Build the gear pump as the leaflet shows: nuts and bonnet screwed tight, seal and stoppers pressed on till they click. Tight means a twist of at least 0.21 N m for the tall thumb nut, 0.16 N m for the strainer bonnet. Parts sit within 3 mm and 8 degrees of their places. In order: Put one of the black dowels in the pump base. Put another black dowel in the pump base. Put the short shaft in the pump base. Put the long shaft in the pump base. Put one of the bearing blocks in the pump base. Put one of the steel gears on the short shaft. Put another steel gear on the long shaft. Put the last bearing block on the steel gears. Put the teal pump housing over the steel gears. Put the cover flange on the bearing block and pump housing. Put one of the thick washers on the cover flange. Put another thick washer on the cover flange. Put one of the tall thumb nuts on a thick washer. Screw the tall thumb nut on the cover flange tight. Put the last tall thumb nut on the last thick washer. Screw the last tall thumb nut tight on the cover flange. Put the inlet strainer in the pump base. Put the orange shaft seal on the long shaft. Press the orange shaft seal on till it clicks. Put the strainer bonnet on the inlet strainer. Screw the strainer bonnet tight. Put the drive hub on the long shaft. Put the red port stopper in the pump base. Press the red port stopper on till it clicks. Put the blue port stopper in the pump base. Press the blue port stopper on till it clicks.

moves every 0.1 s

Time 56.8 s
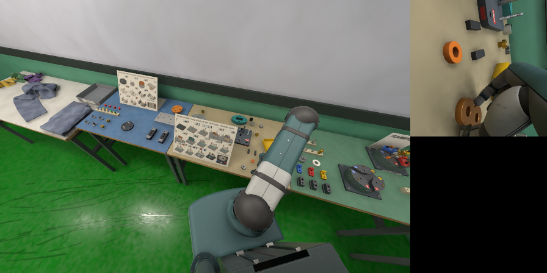C552 R608720362555584499501500600021t514522625i515573626m506544574e585585337

Rt502511497i502488497m500500497
Rt502516496i503482495
Ri502484496m500500497
Rt501512497i502487497m500500497
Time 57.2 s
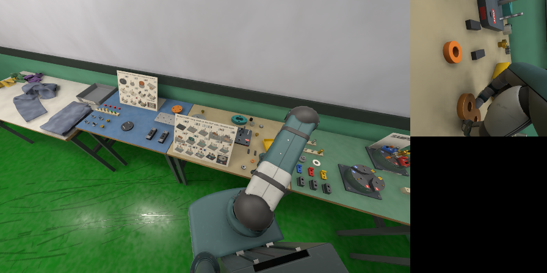C552 R608720362555584499501500600010t515529623i516565624m506544571e585585337

Rm500500497
Rt501512497i501487497m500500497
Rt501513497i501486496m500500497
hold
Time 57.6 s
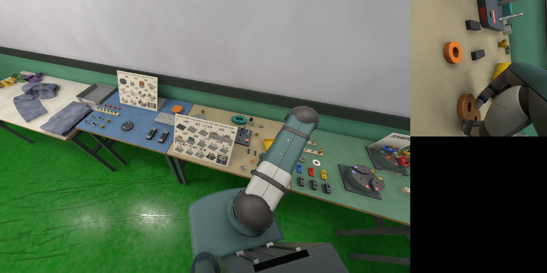C553 R608720362555584499501500600010t515529623i515564625m506544567e585585337

Rm500500497
hold
hold
Rt502513496m500501498
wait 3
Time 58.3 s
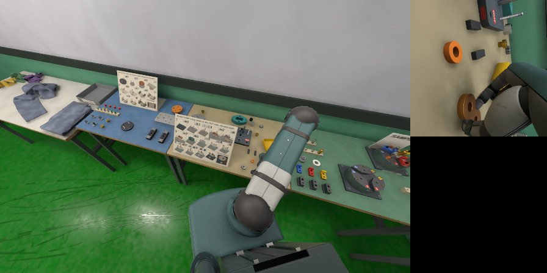C552 R608720362555584499501500600010t515529623i515565625m506545563e585585337

R501500500500502503500
R501500500500505506500
R502499501501508509500t501511498i502488497
R502499501501510510500t501506499i501493499
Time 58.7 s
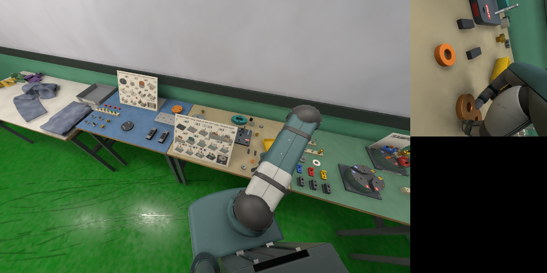C552 R608720362545589495511500599010t515529624i515564625m506545563e585583336

R502500500501510510500t501504499i501495499
R502500500502510510500
R502500500502509508500t501506499
R502500500501507506500t501508498i501493498
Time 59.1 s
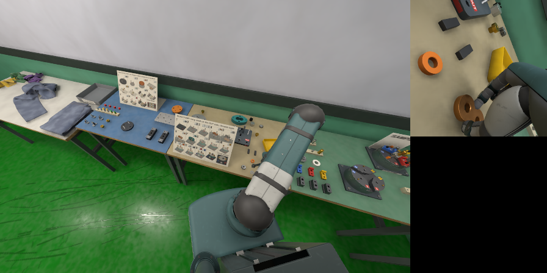C552 R608720362533594492524500597011t514528624i515565625m506545563e585581335

Rt501510498i501491498
Rt502511497i502489497
Rt501510498i501491498
Rt502511497i502489497
Rt501506499i501494499
Rt500502500i500498500
Rt500499500i500501500
